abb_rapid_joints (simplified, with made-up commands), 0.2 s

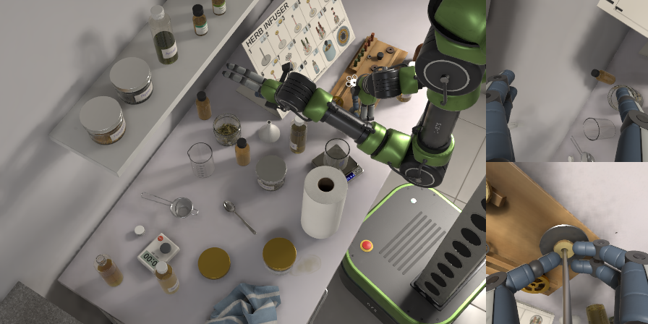R joints -47 -4 82 -40 -64 -87, 380 27 20, 5 15 -99, -88 47 3, 12, tips 0 -16 130, 12 15 131, -12 11 130. L joints 22 -10 122 21 -84 4, 550 335 305, 92 14 -36, -27 -43 -86, 126, tips 0 75 145, 12 -74 147, -12 -74 147. Torso joints 751. Base. Camera -200 951 1588, 39 -30 -87, -68 -74 -5
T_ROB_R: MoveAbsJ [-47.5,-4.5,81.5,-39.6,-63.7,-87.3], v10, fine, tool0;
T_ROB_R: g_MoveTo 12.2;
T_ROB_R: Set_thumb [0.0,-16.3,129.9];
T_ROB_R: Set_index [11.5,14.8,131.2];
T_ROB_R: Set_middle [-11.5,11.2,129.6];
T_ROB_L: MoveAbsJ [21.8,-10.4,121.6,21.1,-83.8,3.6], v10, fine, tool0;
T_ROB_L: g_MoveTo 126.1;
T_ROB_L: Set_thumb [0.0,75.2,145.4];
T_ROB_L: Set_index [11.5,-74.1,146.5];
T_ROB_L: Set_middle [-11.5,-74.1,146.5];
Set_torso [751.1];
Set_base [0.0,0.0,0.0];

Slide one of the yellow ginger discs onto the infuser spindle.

T_ROB_R: MoveAbsJ [-47.6,-4.4,81.4,-39.6,-63.7,-87.1], v10, fine, tool0;
T_ROB_R: g_MoveTo 9.4;
T_ROB_R: Set_thumb [0.0,-15.3,128.9];
T_ROB_R: Set_index [11.5,12.8,130.2];
T_ROB_R: Set_middle [-11.5,11.2,130.3];
Set_base [0.0,-0.1,0.0];
